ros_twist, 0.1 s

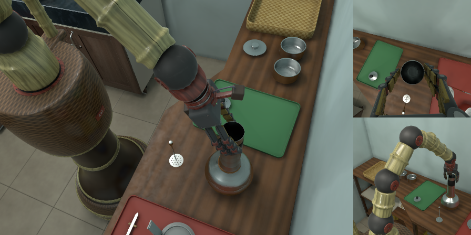R 717 -86 297, 39 9 -92, 23 -97 0, 73. Base. Camera 766 -427 930, -27 47 -84, 94 31 -13

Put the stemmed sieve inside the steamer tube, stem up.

twist: {linear: {x: 0.002, y: 0.002, z: 0.219}, angular: {x: -0.11, y: 0.25, z: -0.08}}
gripper: {position: 0.073}
cmd_vel: {linear: {x: 0.000, y: 0.000}, angular: {z: 0.00}}
